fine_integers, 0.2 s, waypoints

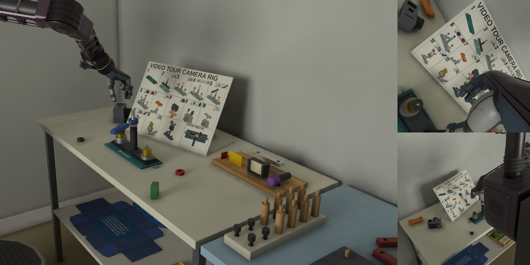R 524 -240 199, 4 -22 -97, 98 21 -1, 44, tips 13 11 105, 20 68 105, 5 67 106, -8 34 56, -18 32 50. Base. Camera -222 -1622 636, 59 73 -34, 79 -62 3
52432,-24025,19932,18631,23050,-2193,4407,1295,1086,10464,1977,6760,10535,482,6746,10550,-825,3380,5595,-1836,3238,5000,0,0,0

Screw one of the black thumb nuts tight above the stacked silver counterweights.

52998,-22052,11531,16261,26465,-470,4425,1305,1065,10465,1980,6795,10533,489,6852,10543,-826,3384,5608,-1790,3299,5087,-15,42,0
